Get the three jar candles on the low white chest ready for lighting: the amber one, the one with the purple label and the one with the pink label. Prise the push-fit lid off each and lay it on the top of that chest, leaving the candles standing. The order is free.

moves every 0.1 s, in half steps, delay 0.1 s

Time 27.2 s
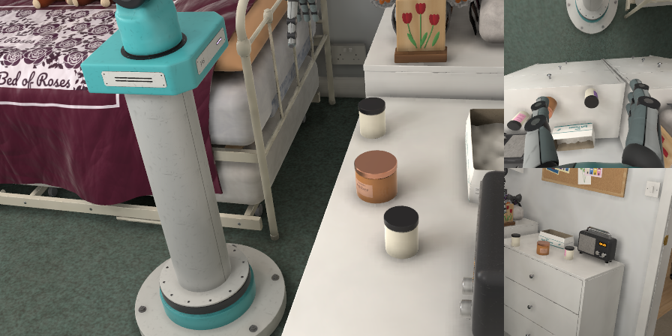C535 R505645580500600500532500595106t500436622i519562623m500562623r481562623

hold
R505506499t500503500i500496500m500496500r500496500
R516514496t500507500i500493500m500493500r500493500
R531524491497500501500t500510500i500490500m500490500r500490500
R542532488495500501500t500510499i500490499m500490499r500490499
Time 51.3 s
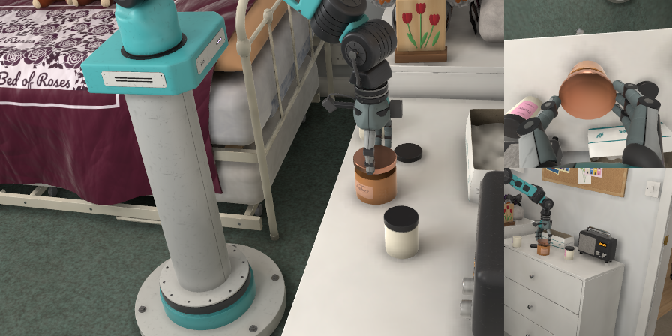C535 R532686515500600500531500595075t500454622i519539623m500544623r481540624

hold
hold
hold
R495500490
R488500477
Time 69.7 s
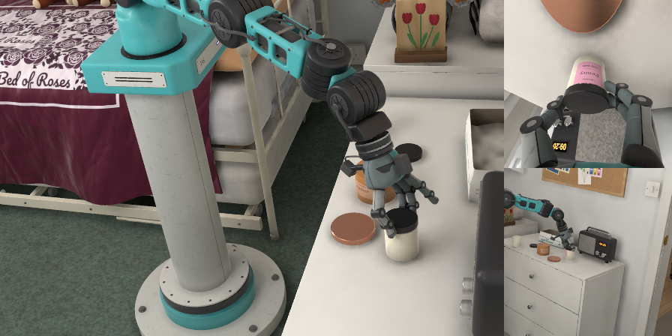C535 R537692471525590464568510572051t500464621i519527623m500530623r481574618

Rr500497502
R498506499499500502500r500500499
R498506499498500503500r500500499
Rr500499500
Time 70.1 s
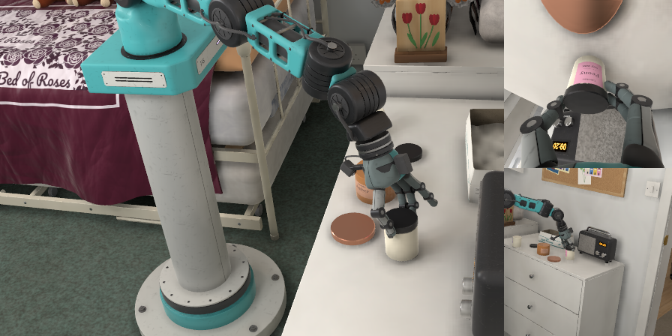C535 R537692471524590464568511572051t500464621i519527623m500530623r481571620

R498508499496500502500r500496502
R497508498r500495502
hold
hold
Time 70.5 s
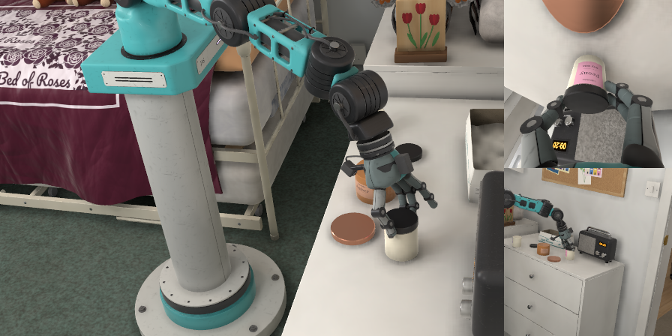C535 R537692471523590462568513572051t500464621i519528623m500530623r481568621

R498508499498500503500
R497510498
R497510498496500502500
R496510500495500504500
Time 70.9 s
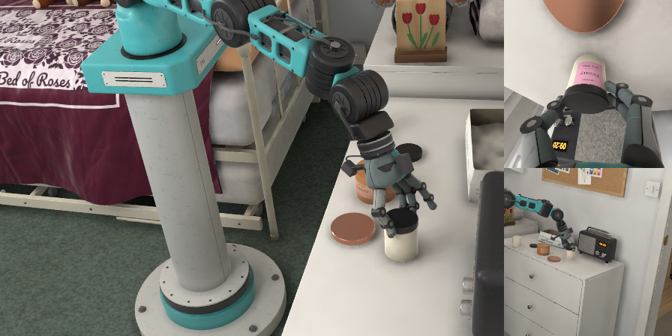C535 R537692471523590462568513572051t500464621i519528623m500530623r481565622

hold
hold
R495512497
hold
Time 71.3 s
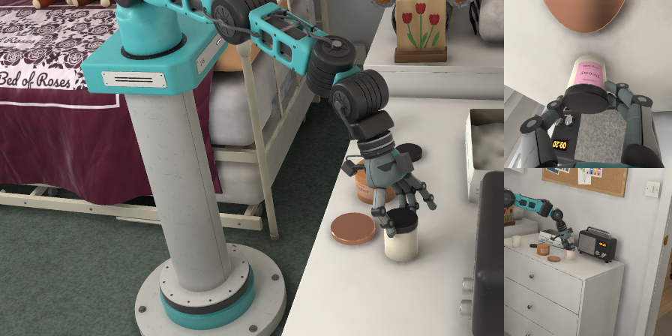C535 R537692472522590461568514572051t500464621i519528623m500530623r481565622

hold
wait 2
R495514497497500505500
hold
R495514497495500504500
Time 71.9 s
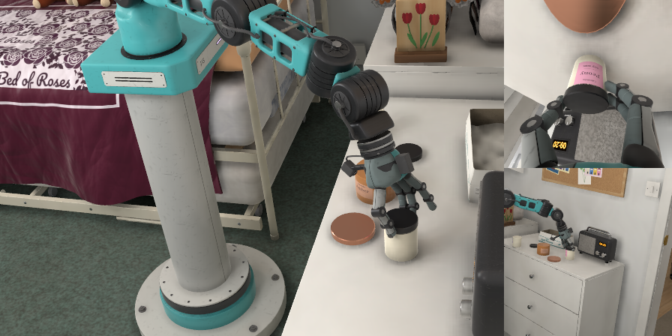C535 R537692471522590461568515572051t500464621i519528623m500530623r481565622

hold
hold
hold
R492516498497500505500
R493516496494500506500
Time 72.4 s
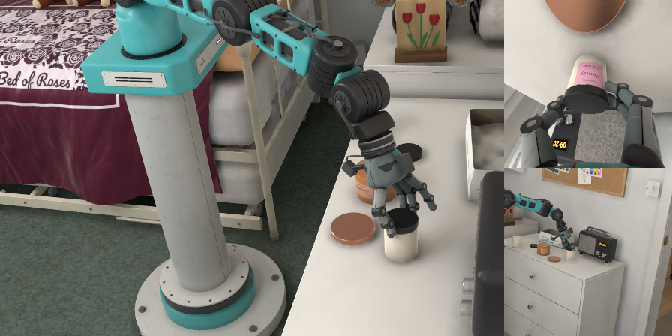C535 R537692471521589460568516572051t500464621i519528622m500529623r481565622

hold
hold
Rt500532488i500474491m500473491
R498510499496500500500t500527492i500479494m500478494
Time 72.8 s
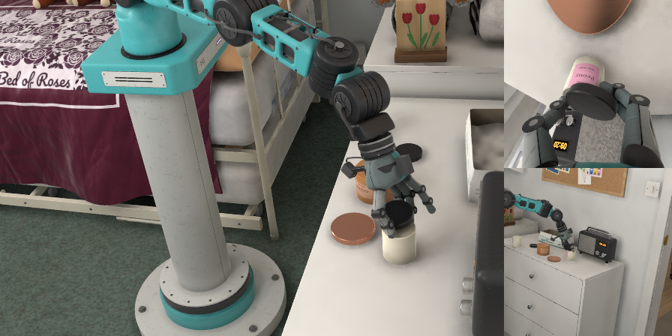C535 R536693471520589459568518571041t500468621i519522621m500524622r481565622

R497508501498500496500t500522495i500482496m500482496
R497508501498500496500t500518496i500485497m500485496
R498506499498500496500t500515497i500488497m500487497
R500506500498500496500t500513498i500490498m500489498
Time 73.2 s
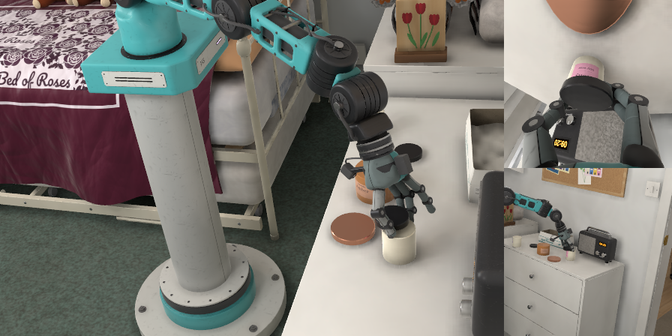C535 R536693471522588457568518571041t500467621i519521622m500524623r481565622

Rt500511499i500491499m500491499
Rt500510499i500493499m500492499
Rt500510499
Rt500509499i500495499m500494498
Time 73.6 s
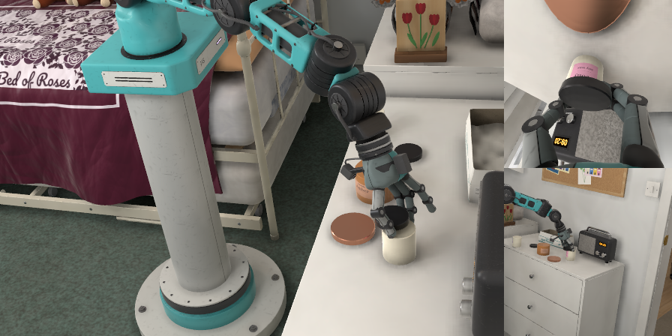C535 R536693471523587456568517571042t500466621i519521622m500523623r481565622

Rt500506499i500496499m500495499
Rt500502500i500499500m500498500
R499504497t500499500i500501500m500500501
R498502499m500501500
R498502499t500499500i500501500m500501500
R498500499t500498500i500501500m500501499
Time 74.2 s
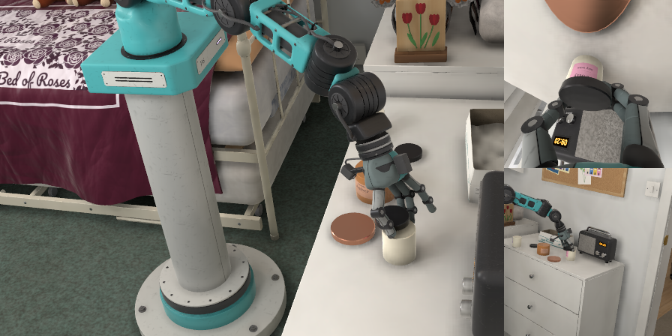C535 R536693471523587456568518571044t500465621i519522622m500524623r481565622

R498498499i500502500m500502500r500503499
R498496499t500494500i500506500m500506500r500504498
R500494500501500498500t500490500i500513500m500512500r500510495
R499492502504502498500t500487500i500516501m500514500r500512493
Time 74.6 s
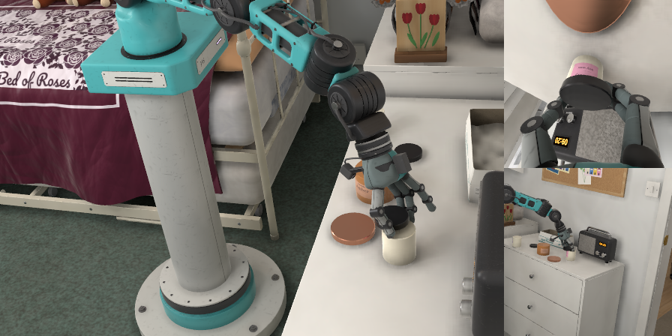C535 R536692471523587457568517571050t500463621i519525622m500528623r481568620

R495492504507504497500t500488500i500516501m500514500r500511493
R492492505509508496500i500512500m500511500r500510493
R492494505512510496500t500496500r500507495
R492496505515510495500t500499500i500504500r500506496
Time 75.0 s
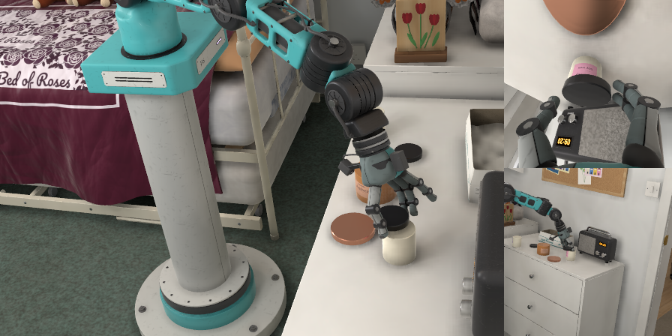C535 R535691472523588460571513569076t500451622i519542623m500542623r481580613

R492496505516512496500t500501500
R492496505516512496500t500502500
R492498505515510495500t500502500r500501499
R493500503512508496500
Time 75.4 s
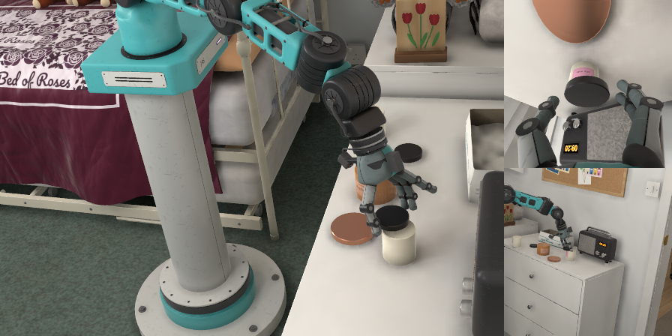C535 R534690473523592468577503564079t500452622i519546623m500545623r481585610

R496500502509508496500
hold
hold
hold
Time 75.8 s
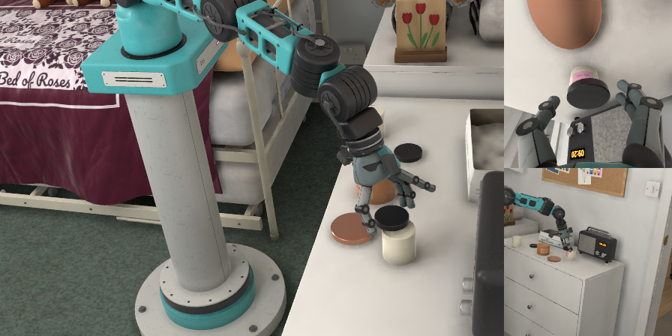C535 R533690474524593473580497559078t500452622i519546623m500545623r481585610

Rt500504500i500497500m500497500
Rt500507500i500493500m500493500
Rt500510500i500490500m500490500
R502500501t500510500i500489500m500489500
Rt500508500i500489500m500489500
Rt500506500i500489500m500489500
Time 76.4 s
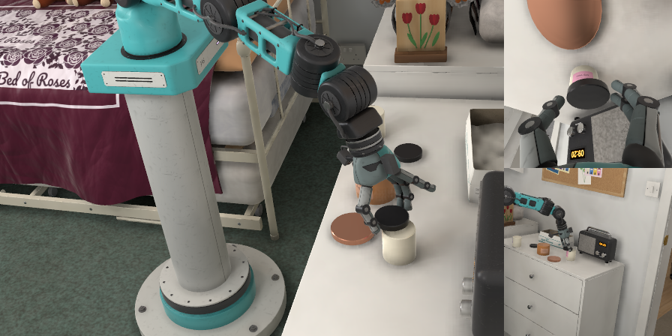C535 R533690474524593473580497560061t500461622i519537623m500536623r481585610

Rt500494500i500495500m500501500
Ri500495500m500501500
Rt500503500i500498499m500497499r500501499
Rt500511500i500493499m500491499r500498501
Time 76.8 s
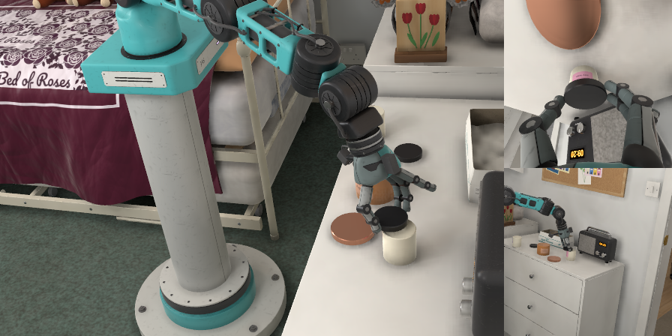C535 R533690474524593473580497560059t500459622i519529623m500533624r481585610

Rt500516499i500491498m500488498r500495504
Rt500513499i500490498r500494505
Rt500514498i500489497m500488498r500496503
Rr500497502
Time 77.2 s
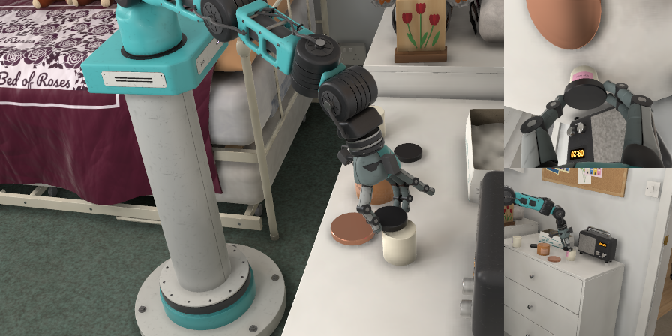C535 R533690474524593473580497560053t500462622i519527623m500530623r481579615

Ri500489498
Rr500497502
hold
Rr500497502
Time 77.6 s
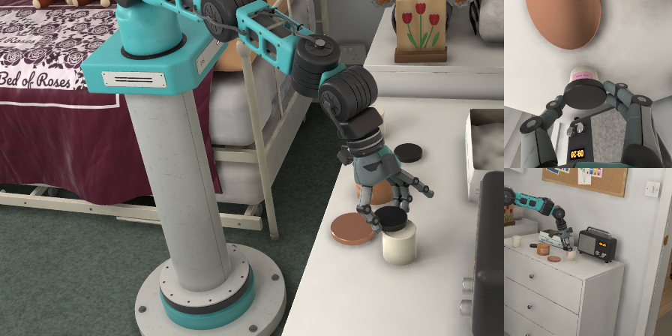C535 R533690474524593473580497560053t500462622i519527623m500530623r481575617

hold
hold
R498496499
R497492501
R496488502
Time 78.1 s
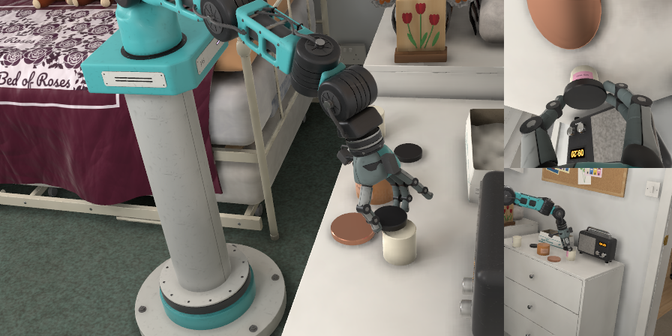C535 R533690474524593473580497560053t500462622i519527623m500530623r481573619

R496486502
R495486501
R496486500
hold
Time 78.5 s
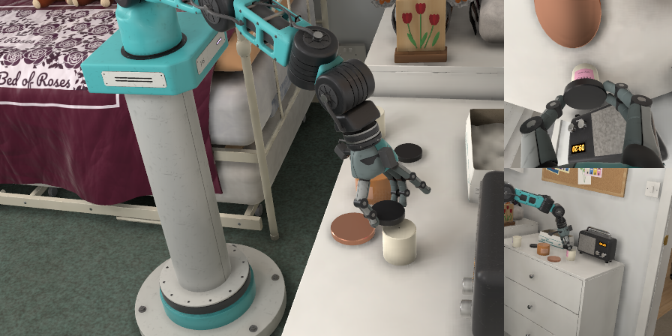C535 R532687474524593473580497560053t500462622i519527623m500530623r481573619

hold
hold
R489500496
R475498487501500498500
R461498479501502498500
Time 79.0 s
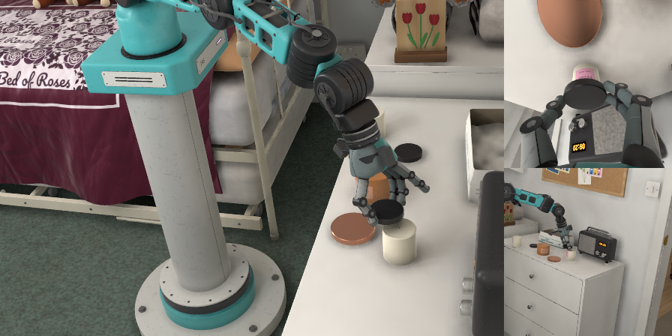C535 R531686474524593473580497560053t500462622i519527623m500530623r481573619

R450500475503502499500
R437500469504502498500
R427502463502502497500
R423516461502504497500
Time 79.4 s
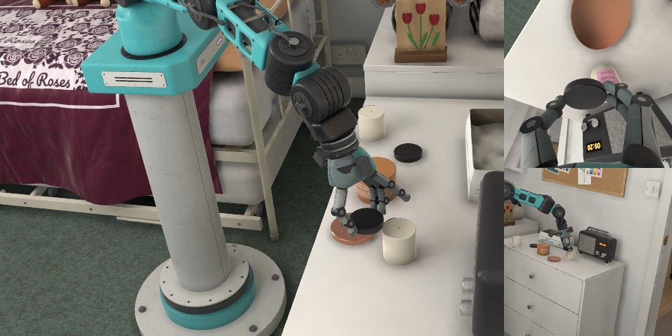C535 R520686468525593474581494558053t500462622i519527623m500530623r481573619

R428534464504504498500
R452552476504502498500
R477562488502502497500
R491556495
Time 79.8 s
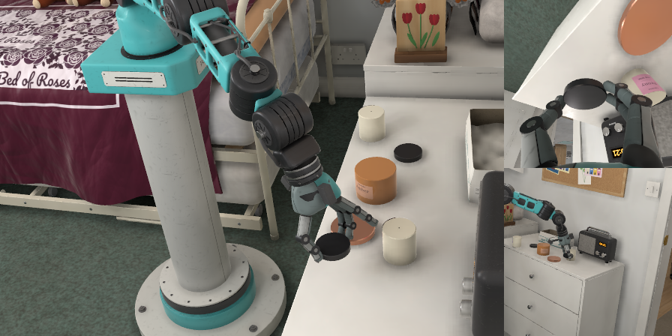C535 R506693461527593476582491556053t500462622i519527623m500530623r481573619

R498544499501502498500
R500530500
R500518500
hold
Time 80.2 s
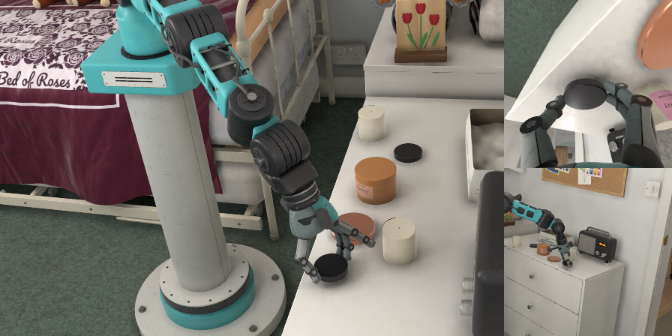C535 R505703461528593476583490555053t500462622i519527623m500530623r481573619

R500504500
hold
hold
hold
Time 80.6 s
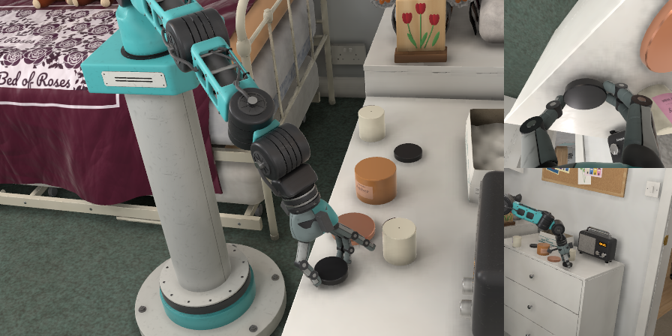C535 R505704460528593476583490555053t500462622i519527623m500530623r481573619

R500502500
R500504500
R500504500
R500504500
R500504500
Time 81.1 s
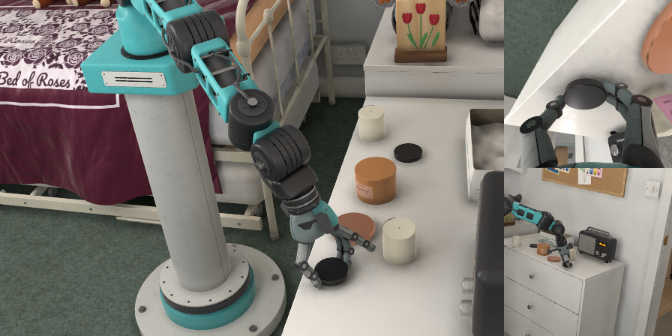C535 R505704460528593476583490555053t500462622i519527623m500530623r481573619

R500504500
R500500500
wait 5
Rt500507499i500494499m500494499
Rt500501500i500499500m500499500
Rt500499500i500501500m500501500
hold
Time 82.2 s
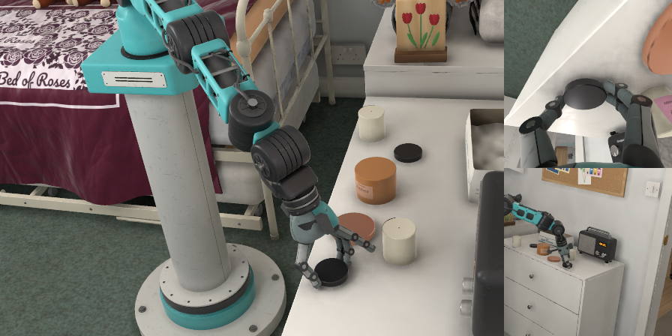C535 R505705461528593476583490555055t500461621i519527623m500531623r481573619

Ri500501500m500501500
Rt500499500i500501500m500501500
Rt500496500i500505500m500505500
Rt500491500i500513500m500510500r500507495
Rt500488500i500515500m500511500r500510493
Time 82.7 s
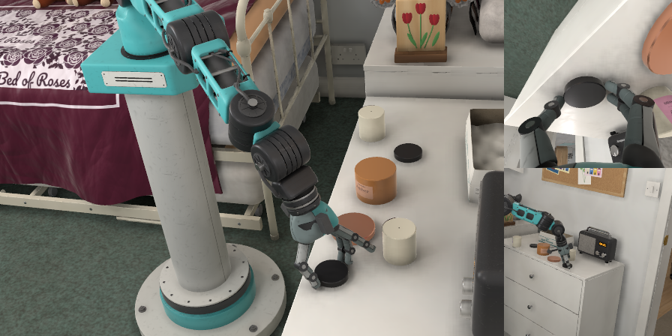C535 R505705460528593476583490555064t500457622i519533623m500536623r481574618

Rt500489499i500511500r500510493
Rt500492499i500505500r500507495
Rt500496499r500504496
Rt500503500r500503497
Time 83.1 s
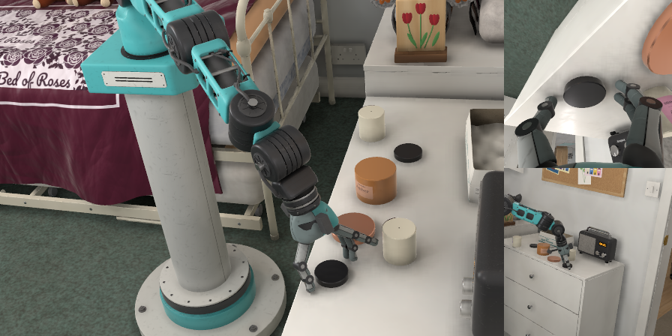C535 R505705461527593476583490555081t500448621i519543623m500543623r481583612

Rt500505501r500503497
Rt500506501
R500498500t500505501
R502496501t500505500
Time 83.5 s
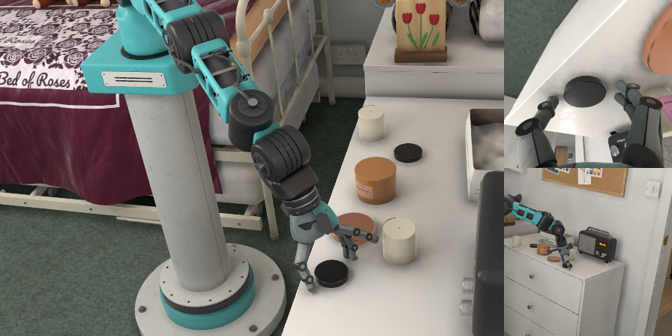C535 R505705460527593476583490555077t500451622i519543623m500544623r481586609

R502490501t500503500
R500476500
R498460499
R496444502
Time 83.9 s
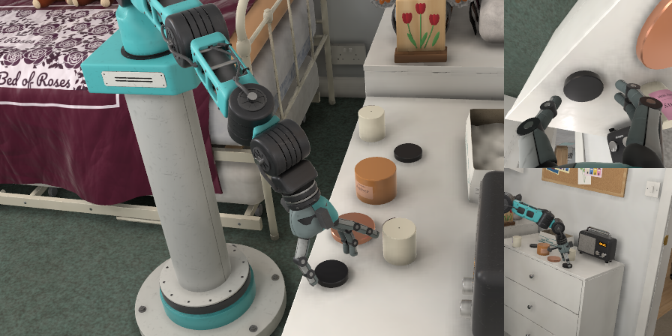C535 R505699460528593476583490555074t500455622i519543623m500544623r481586608

R493428512
R485416521
R474414536
R466418549
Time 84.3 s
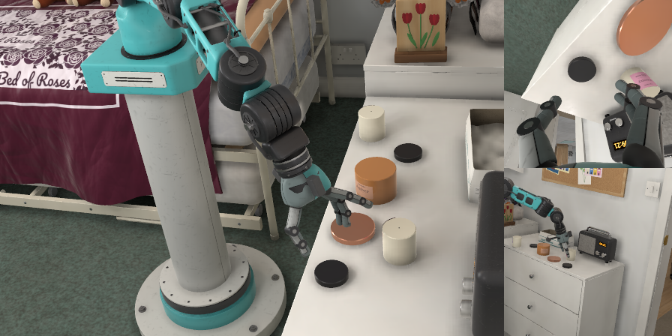C535 R503685464528593476583490555074t500455622i519543623m500544623r481586608

R462424556
R464436553
R469446544
R477458535
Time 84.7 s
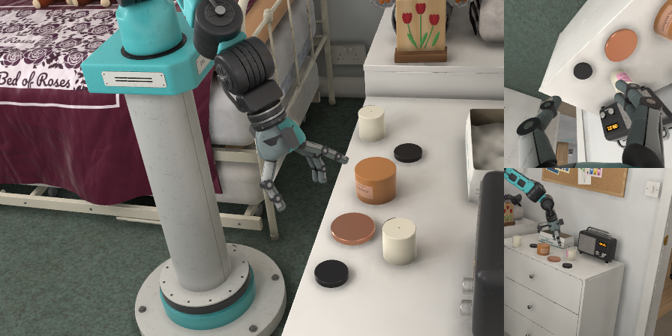C535 R495669475528593476583490555074t500455622i519543623m500544623r481586608

R483472525
R489484514
R496492507
hold
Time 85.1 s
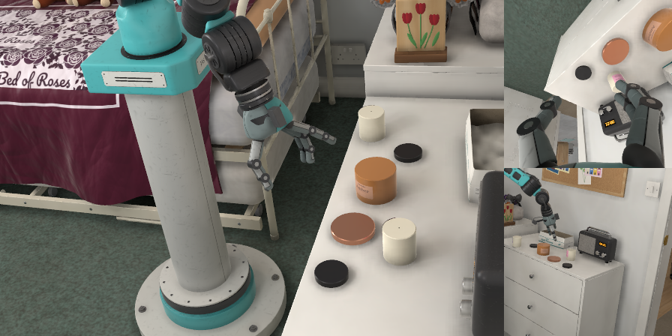C535 R491663479528593476583490555074t500455622i519543623m500544623r481586608

hold
hold
hold
hold
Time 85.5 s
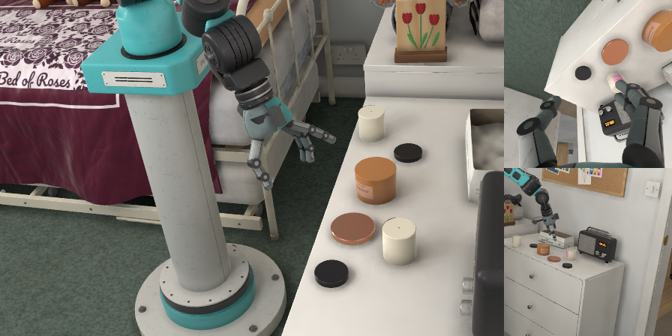C535 R492663480528593476583490555074t500455622i519543623m500544623r481586608

hold
hold
hold
hold
